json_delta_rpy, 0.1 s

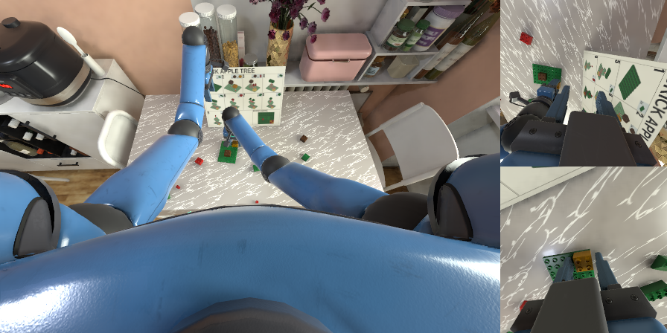R 558 63 27, 0 0 -100, -15 -99 0, 44. L 685 159 250, 0 0 -100, 99 -15 0, 52. Base. Camera 87 -2 818, 38 -1 -92, -3 -100 0

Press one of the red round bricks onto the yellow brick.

{"right": {"position": {"x": -0.2, "y": -0.2, "z": 1.0}}}
